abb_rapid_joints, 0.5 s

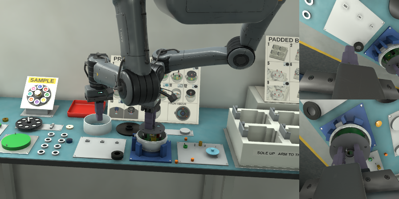R joints 19 0 -67 76 -69 -71 79, 243 81 120, 0 1 -100, 82 -58 -1, 24. L joints -25 -4 11 113 -19 -87 11, 276 271 156, 0 0 -100, 6 -100 0, 0. Torso joints 690. Base. Camera -968 487 780, 87 -29 -40, -30 -95 4
T_ROB_R: MoveAbsJ [19.0,0.2,-66.8,75.5,-68.8,-70.9,78.7], vmax, fine, tool0;
T_ROB_R: g_MoveTo 24.4;
T_ROB_L: MoveAbsJ [-25.3,-4.3,10.5,112.9,-19.1,-87.3,11.4], vmax, fine, tool0;
T_ROB_L: g_MoveTo 0.0;
Set_torso [689.6];
Set_base [0.0,0.0,0.0];

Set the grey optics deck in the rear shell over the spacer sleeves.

T_ROB_R: MoveAbsJ [20.2,0.8,-69.9,73.6,-63.6,-68.2,76.0], vmax, fine, tool0;
T_ROB_R: g_MoveTo 19.8;
T_ROB_L: g_MoveTo 0.2;
Set_base [0.1,0.0,0.0];
